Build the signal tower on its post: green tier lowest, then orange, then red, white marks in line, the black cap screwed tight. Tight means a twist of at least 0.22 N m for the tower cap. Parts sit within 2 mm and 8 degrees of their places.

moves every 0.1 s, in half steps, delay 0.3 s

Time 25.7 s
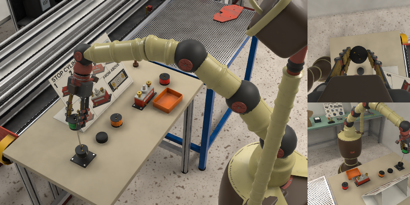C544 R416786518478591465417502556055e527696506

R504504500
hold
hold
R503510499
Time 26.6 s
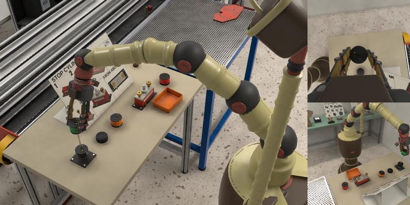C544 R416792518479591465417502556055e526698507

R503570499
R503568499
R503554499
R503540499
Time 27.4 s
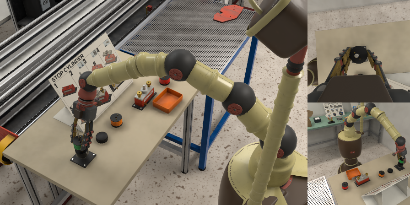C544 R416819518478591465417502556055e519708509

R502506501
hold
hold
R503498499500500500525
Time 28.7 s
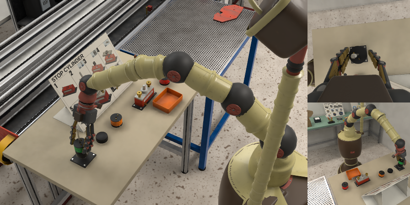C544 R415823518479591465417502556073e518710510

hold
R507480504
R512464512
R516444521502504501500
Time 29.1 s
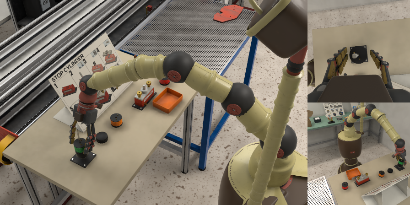C544 R415823518479591465417502556080e518710510

R518432525500510500500
R517426526499520502500
R519428527500530500500
R518428525500536500500
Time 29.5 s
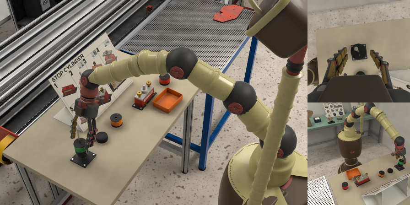C544 R417816521478591466418502558080e521706510

R518428525500538500500
R521438528500538500500
R525448533500536500500
R531464539500536500500
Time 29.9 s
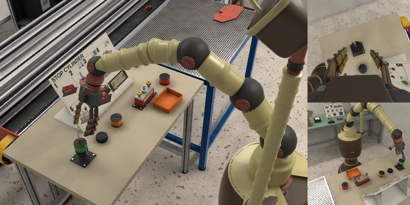C544 R421801527470591471433501574080e530696509

R535478544500536500500
R540494547500536500500
R542506548500538500500
R544518551502538501500
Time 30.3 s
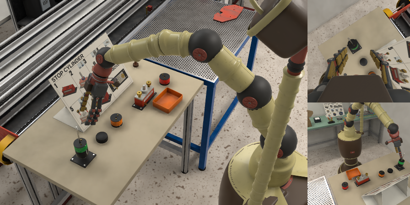C544 R425793533464591479453501588080e539687507

R545524550502536501500
R545530550500536500500
R543536549500538500500
R541542545501538498500
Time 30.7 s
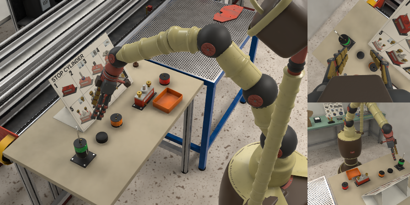C544 R434795544459591491482501598080e545682508

R538544541503536499500
R537548540502536501500
R537550540500538500500
R535550539500538500500
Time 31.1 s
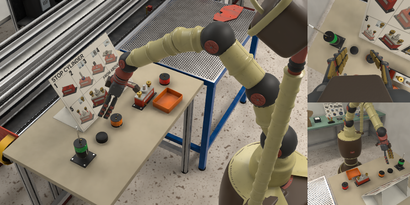C544 R442803554458591503509501600080e548681509

R534550536502536501500
R529546526503532499500
R518538517501526498500
R509530508500520500500
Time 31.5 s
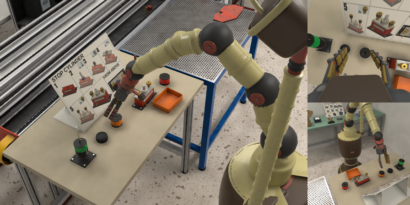C544 R449815562460591514535501594080e547683511

R505520503502512501500
R504506500502506501500
R503498499
hold
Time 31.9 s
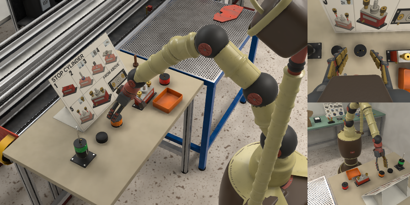C544 R452823566464591521551501586080e544686513

hold
R500508504
R497522510
R496534511
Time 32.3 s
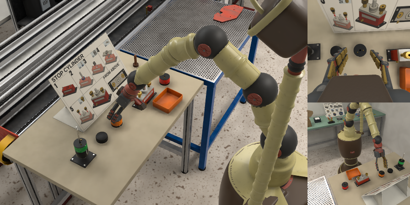C544 R452824566464590522552500585080e543687513

R494538510
R495538509500500500500
R496538507500500500464
R497530505
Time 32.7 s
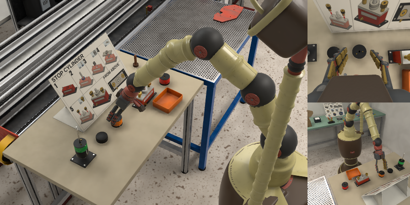C544 R451829567464591522552500585080e541690515

R500522504
R501508503
hold
hold
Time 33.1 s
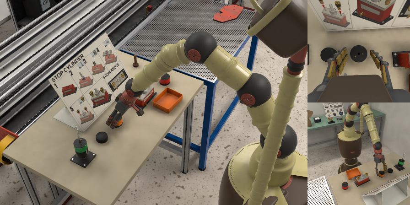C544 R450837569464591522552500585080e537696518

hold
hold
hold
R503482499
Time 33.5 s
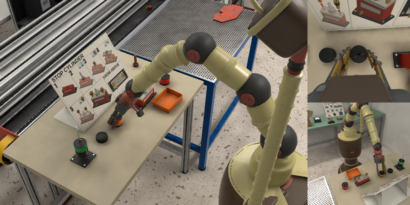C544 R450838569464591522552500585054e536697518

R503466499
R503444499500498500500
R503432499500494500500
R502428501500492500500
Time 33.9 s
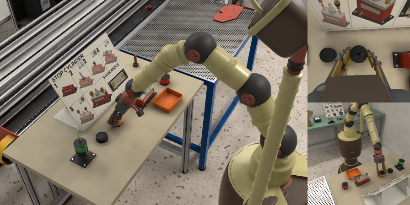C544 R450837569464591522552500585054e536696518

R502434501500494500500
R502450501500496500500
R502466501500496500500
R503484499
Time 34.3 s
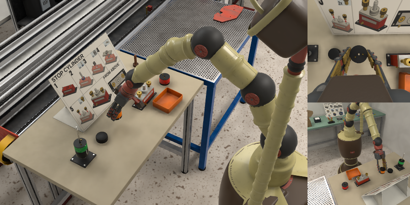C544 R450824569463591521549500587054e541690515

hold
R504496500
hold
R503494499
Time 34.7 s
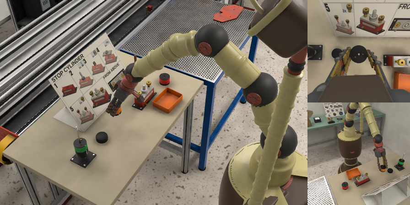C544 R449818569463591520547500588054e544687514

R496484491500498500500
R491470481500496500500
R481450468500494500500
R474436457499492502500
R467424446499490502500
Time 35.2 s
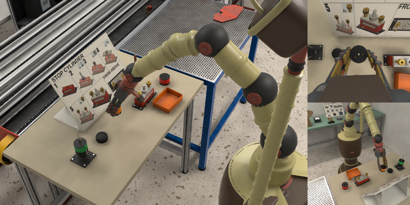C544 R449818568463591520546500589054e545686514

R465420440499490502500
R462414438500490500500
R462416438500488500500
R460420435499488502500
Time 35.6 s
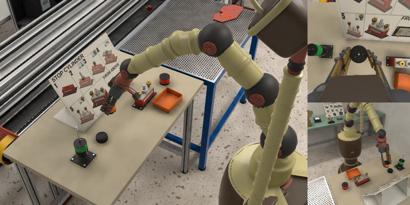C544 R444806560461590518542500591054e547682508

R455426430499488502500
R453434426497488501500
R450444422497488501500
R448450419499490502500
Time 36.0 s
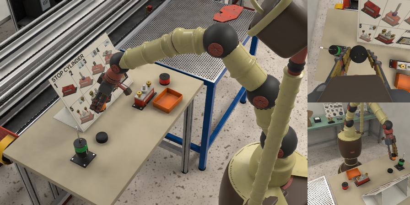C544 R436792549460590515535500594054e549677501

R449456417499490502500
R456470425499490502500
R465484440499490502500
R481502466499492502500
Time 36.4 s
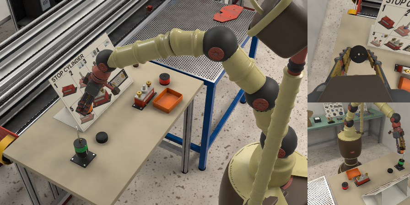C544 R424778531459590511527500596054e547677495

R494514487499494502500
R501512498
hold
hold
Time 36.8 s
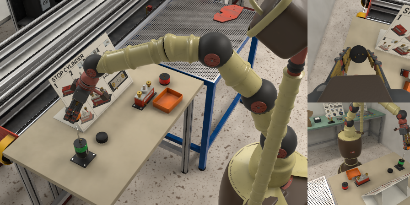C544 R415775518458590508521501598054e543678491

hold
hold
hold
hold
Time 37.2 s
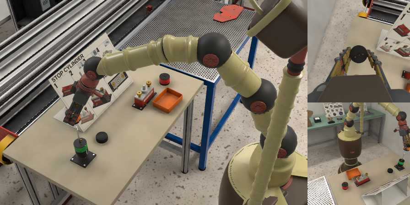C544 R415777518457590507519501598054e543679491

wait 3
R504508500
R507522500501500498500
R509530501
R507528500
